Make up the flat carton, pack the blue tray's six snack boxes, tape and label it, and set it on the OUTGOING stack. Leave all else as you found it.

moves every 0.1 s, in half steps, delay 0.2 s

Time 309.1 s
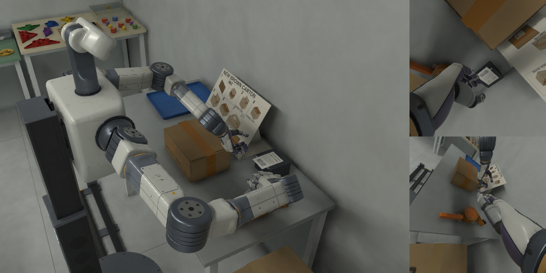C536 R546724468499599514486486598030t557603576i527642598m504653602r483644599l459621587e488665394 L539732562589526538524403510026t515474624i521432625m504433625r488432622l472430610e454681603

L508602487500492500500e500574460
Rr500501500 L510600488500492500500e489596455
Rt501499500 L515594492500492500500e487588451
L520586499
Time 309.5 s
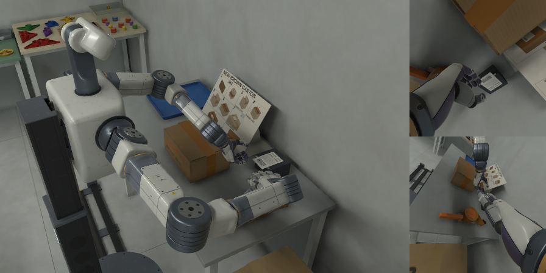C536 R546724468499599514486486598029t556604574i527643597m504653602r483644597l460623585e488665394 L541749560587526542523403511026t515474624i521432625m504433625r488432622l472430610e454695595

Rt500500501 L532562509500498500500
L539544518
L544530524
L542522522
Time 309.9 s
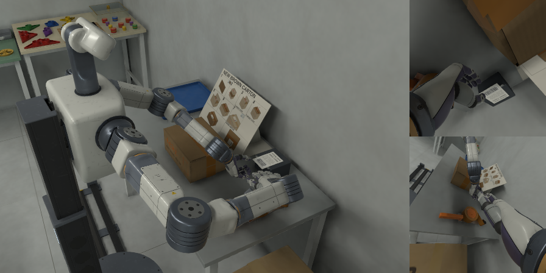C536 R546724468499599514486486598030t556603574i527643597m504653602r483645597l460623585e488665394 L546764560585526545523403511026t515474624i521432625m504433625r488432622l472430610e454704586

L537512519
L531504516
L529500516
L524500515
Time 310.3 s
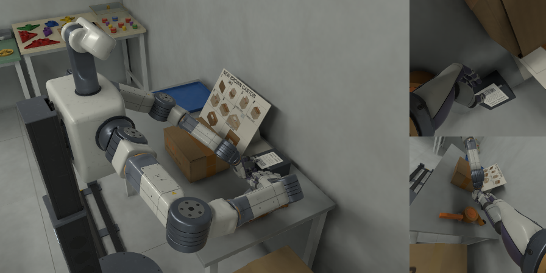C536 R546724468499599514486486598030t556604575i527643597m504653602r483645597l460623585e488665394 L555768565585526545523403511026t515474624i521432625m504433625r488432622l472430610e456704580

L515500508
hold
hold
Lt500495500i500503500m500505500r500506500l500505500
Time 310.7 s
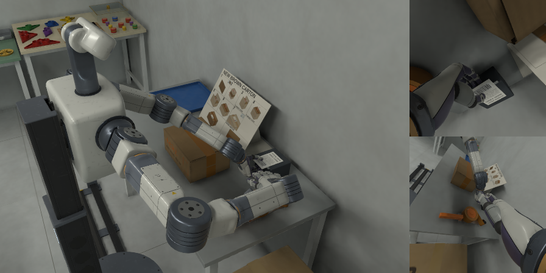C536 R546724468499599514486486598030t556604575i527643597m504653602r483645597l460623585e488665394 L559768567585526545523403511026t515474624i521432625m504433625r488432622l472430610e457703577

hold
Li500504500m500505500r500506500l500506500
Lt500496500i500504500m500505500r500506500l500506500
Lt500496500m500505500r500506500l500506500
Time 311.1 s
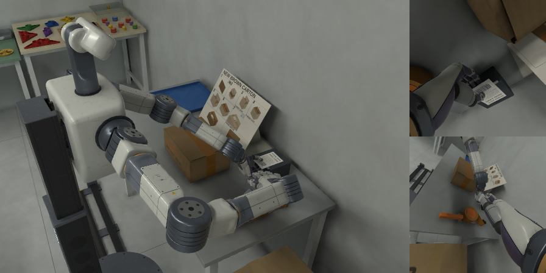C536 R546724468499599514486486598030t556604575i527643597m504653602r483645597l460623585e488665394 L559768567586526545523403511017t515469624i521436625m504438625r488438622l472436610e457703577

Lt500496500i500504500m500505500r500506500l500506500
Lt500496500i500504500m500505500r500506500l501506500
Lt500496500i500504500m500505500r500506500l501506500
Lt500496500i500504500m500505500
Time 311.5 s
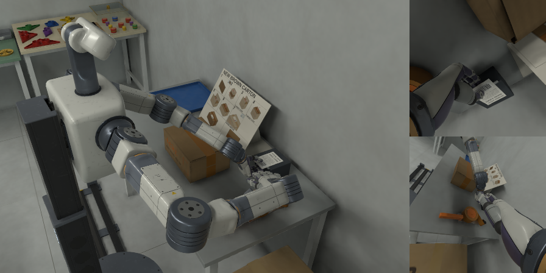C536 R546724468499599514486486598030t556604575i527643597m504653602r483645597l460623585e488665394 L559768567586526545523403511008t515465624i521440625m504443625r488445622l472442610e457703577

Lt500496500i500504500m500505500
Lt500496500i500504500m500503500
Lt499500500i500504500m500501500
Li500505500m500500499
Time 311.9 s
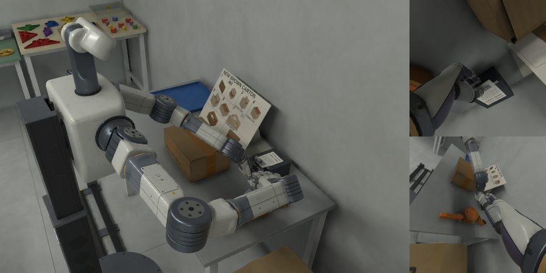C536 R546724468499599514486486598030t556604575i527643597m504653602r483645597l460623585e488665394 L558768567586526545523403511000t515461625i521445625m504448626r488449622l473447610e457703577

Lt500494498i500501499m500503498r500504500l500504500
Lt501488496i499502498m500504498
Lt502483494i499504497m500505498
Lt502485495i499505498
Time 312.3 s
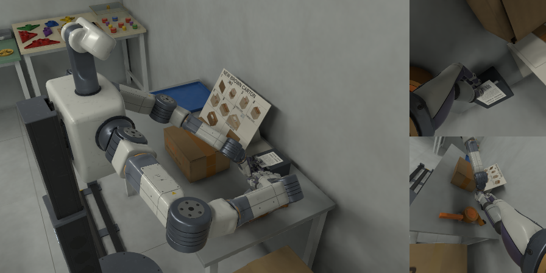C536 R546724468499599514486486598030t556604575i527643597m504653602r483645597l460623585e488665394 L559768567586526545523403511000t515460624i521447625m504448625r487452622l473449610e457703577

Li500506498
Lt502487495m501506497
hold
hold
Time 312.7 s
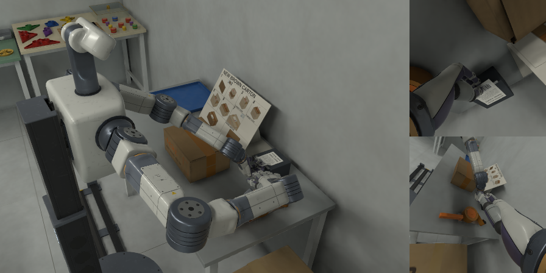C536 R546724468499599514486486598030t556604575i527643597m504653602r483645597l460623585e488665394 L559768567586526545523403511000t515459624i521447625m504448626r488453622l473451610e457703577

hold
hold
L498500502
L499500504
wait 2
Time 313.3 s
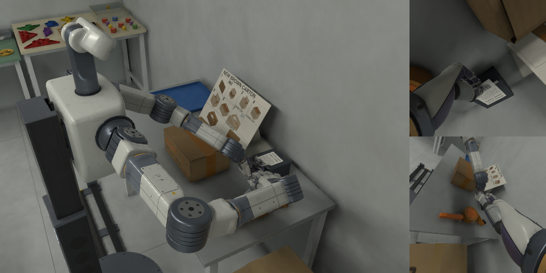C536 R546724468499599514486486598030t556604575i527643597m504653602r483645597l460623585e488665394 L559768567586526545523403511000t515459624i521447625m504448626r488453622l473451610e457703577

L485496496
L470492488
L459488480
L461476480
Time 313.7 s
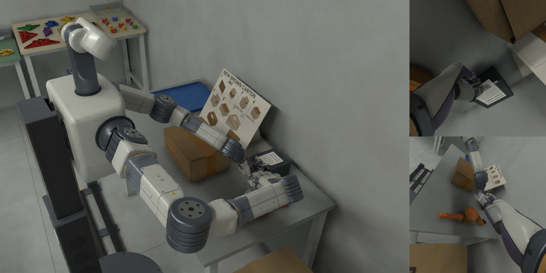C536 R546725468498599514486486598030t556604575i527643597m504653602r483645597l460623585e488665394 L557768567585526545523403511000t515458624i521447625m504448626r488453622l473451610e456704581

L460460478
R499502506498498498500 L459442482501500504500
R491506538488488490500 L458426506498508531500
R482510571479476481500 L457416535496516557500
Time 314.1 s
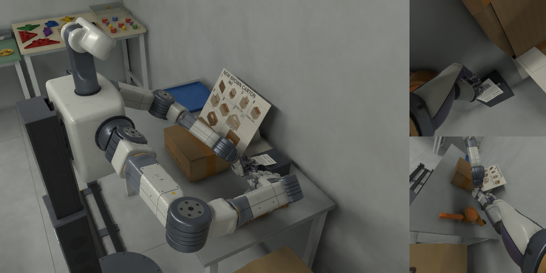C536 R546724468499599514486486598030t556604575i527643597m504653602r483645597l460623585e488665394 L548762562586526545523403511000t516458624i521447625m504448626r488453622l473451610e454702589

R475514593475470479500 L453410566492524568500
R474516595473470482500 L450412586486528567500
R473518593473474484500 L448412601475532560500
R477516590476478487500 L444418601465536552500
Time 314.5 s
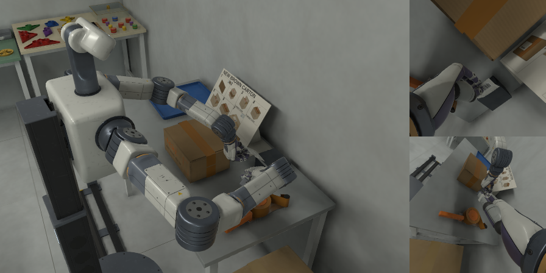C536 R543727482509600500469502595030t556604575i527643597m504653602r483645597l460623585e497671401 L538746570575558533558419509000t516458624i521447625m504448625r488453622l473451610e453688602

R477518590479480495500 L439430594453540539500
R477520592482482501500e564530588 L437446582443544527500
R481520590487488506500 L442470561438546507500
R483520587492492511500 L445490538436548491500
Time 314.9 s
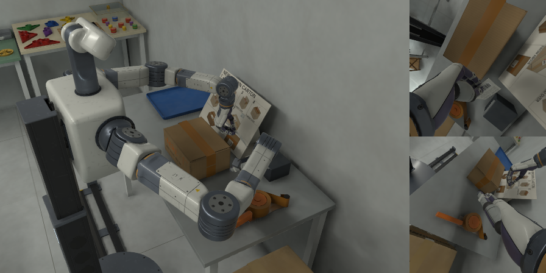C536 R538731500517598486455520587030t556604575i527643597m504653602r483645597l460623585e511679417 L525731588555583496583445507000t516458624i521447625m504448625r488453622l473451610e444681617

R484522585498496514500 L446508520440548477500
R482524586504500516500 L449522512446548465500
R482526584515506516500 L451534513461548453500
R480528582522510515500 L453540525478546445500
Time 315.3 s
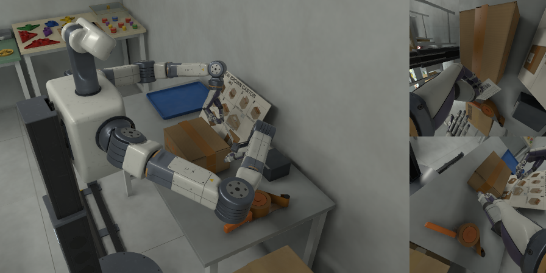C536 R535735518510598482449521584030t556604575i527643597m504653602r483645597l460623585e519684434 L514729593551566445580440503000t516458624i521447625m504448625r488453622l473451610e428691628

R477530578532514513500 L452536544501546441500
R474532573538518513500e488538504 L454528559522546444500
R470538567544520514500e480544491 L456518573541546449500
R470540557544520514500 L460512575548540458500
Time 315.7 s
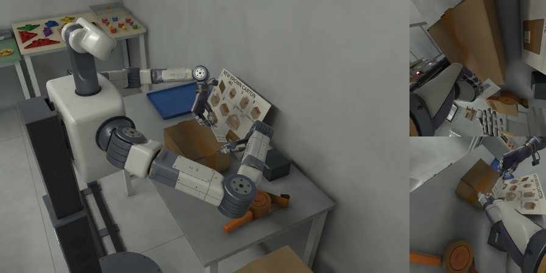C536 R530741536498600498455501589030t556604575i527643597m504653602r483645597l460623585e518692439 L504736599548540422551415487000t516458624i521447625m504448625r488453622l473451610e409698635

R481528533529514508500 L475506548535524475500
L489502520
R500500502
Lt501488496m500506497
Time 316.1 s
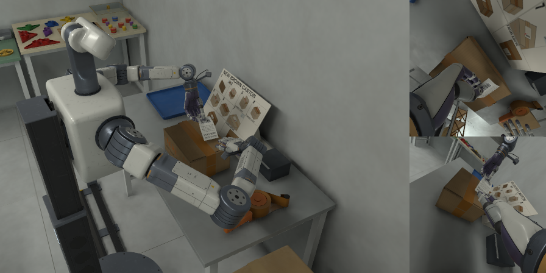C536 R525747546492597523466476591030t556604575i527643597m504653602r483645597l460623585e515699437 L497738611541549423522413456000t516458624i521447625m504448625r488453622l473451610e400696638

hold
hold
hold
R498498502
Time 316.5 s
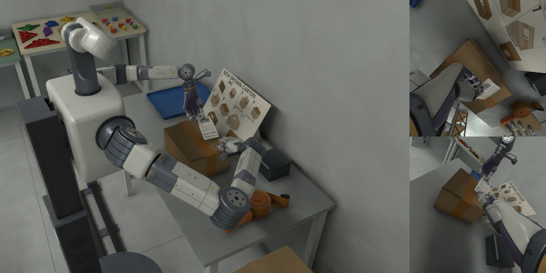C536 R525747546493597523466476591030t556604575i527643597m504653602r483645597l460623585e515699437 L497738611541550424523413456000t516458624i521447625m504449625r488453622l473451610e400696638

hold
hold
hold
R481520535 L499518504
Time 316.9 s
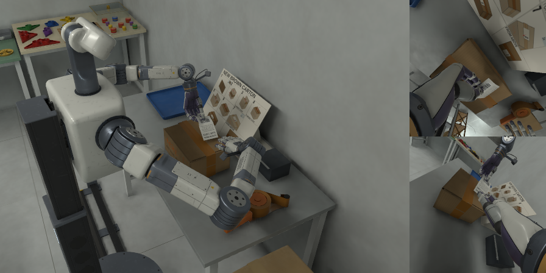C536 R525747547493597523466476591030t556604575i527643597m504653602r483645597l460623585e515699437 L497738611541550424523413456000t516458624i521447625m504449625r488453622l473451610e400696638

R460538571500502502500 L497536508500502500500
R449550590 L496548511
R450548586500502500500e503530572 L496546513500502500500
R461544566 L495532509
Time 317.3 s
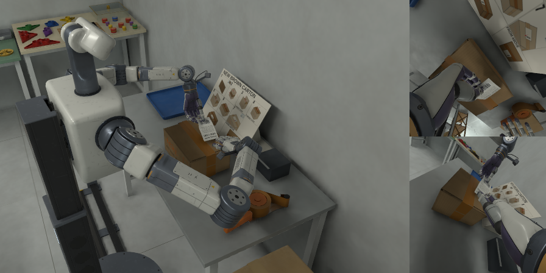C536 R520752555492597523467475591030t556604575i527643597m504653602r483645597l460623585e516704447 L497743612540550423523413456000t516458624i521447625m504449625r488453622l473451610e399698638

R474534542 L496516503
R483532525
R489532520 L500502500
R492532517
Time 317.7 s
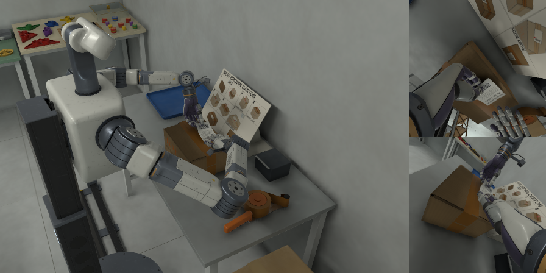C536 R512760568492597523468476591030t556604575i527643597m504653602r483645597l460623585e515709456 L496749613540550423522413456000t516458624i521447625m504449625r488453622l473451610e399699637

R492530515 Lt500491497i500505498m500504498
R495520509m500501499 L500500500t500497499i500502499m500501499
Lt500501500i500499500m500499500r500499500l500499500
Ri499499502m500499501r500501499 Lt500503500i500496500m500497500r500496500l500496500
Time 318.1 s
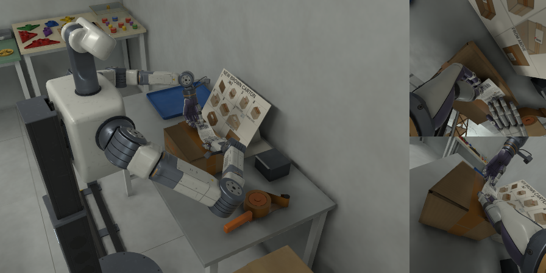C536 R511766572492597524468475591031t556604575i527644596m504655600r483645597l460623585e513712460 L496749614540550423522413455000t515458624i521447625m504448626r488453622l473451610e399699637

Rr500501498 Lt500505500i500494500m500496500r500494500l500495500
Lt500509500i500490501m500490500r500487500l500487500
Rm500497503 Lt500507500i500490501m501491499r500489500l499490500
Ri500499501m500496504r499500500 Li499491501m501493499r500491500l499491500
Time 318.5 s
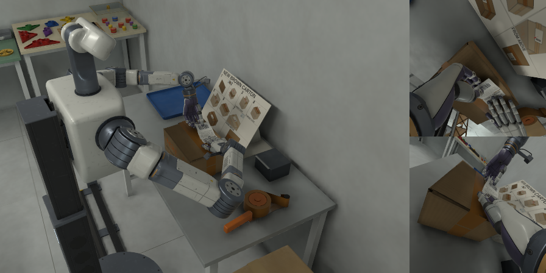C536 R511766572492597525468474591032t556604575i527644596m504656599r483646597l460623585e513712460 L496749613540550423522413455004t515462624i521443625m504443626r488448622l473446610e399699637

Rm500496505r500499501 Lm500497499l500496500
Rm501496504r500500499 Li499500500
Ri500499502m501496505r500500499 Li500504499m500498500
Rm501496505r500501498 Li501505500m500498501
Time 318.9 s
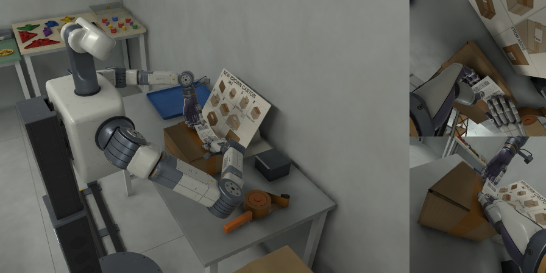C536 R511766572492597525468474591031t556604575i526644596m504655600r482645598l460623585e513712460 L496748613540550423522413455018t515468624i520433626m504438625r488438622l472436610e399699637

Ri500499501m501496505
Ri500496503m501495505r500501497
Ri500497503r500501497 L499504504
R500506500i500499500r500502496 L492504517
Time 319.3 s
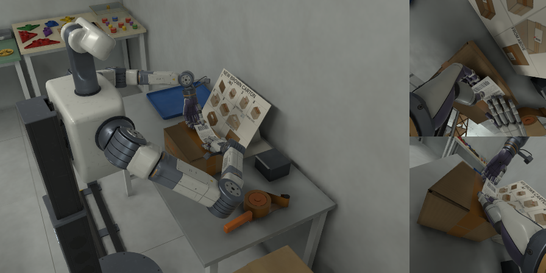C536 R511766572492596525468474591030t556604575i527644597m504654601r482644599l460623585e513712460 L496748613540550423522413455016t515468624i521437626m504438625r488437622l473435610e399699637

R498506500m501495505r500503495 L485502533
R498506502m501495506r500503493 L478502544i500501499
R495506509r499504493 L476496542m499498501
R489504522i500501500r500502496 L474478540
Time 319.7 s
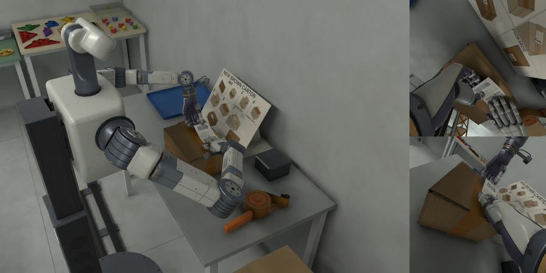C536 R511766572492596525468474591030t556604575i527643597m504654601r483645598l460623585e513712460 L494748617540550423523414455015t515468624i521438626m504438625r488437622l473435610e397698638

R481504535r500499503 L470458543
R474504544m500495505r500498504 L468446541m500501500
R474506546r500497504e501496548 L466446541
R474506546r500499500 L466446541m501502499
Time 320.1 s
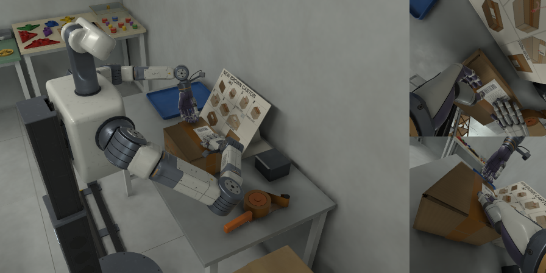C536 R508766577492596525468473591030t556604575i527644597m505653602r482648594l460623585e513713465 L488743625540550423523413455016t515468624i521439625m503436626r488437622l473435610e391694640

R476504546r500501498 L466446541
R474506546m500496505r500501498 L467444539
R476504544 L469448537
R484506529m501497504r500502497 L479468525
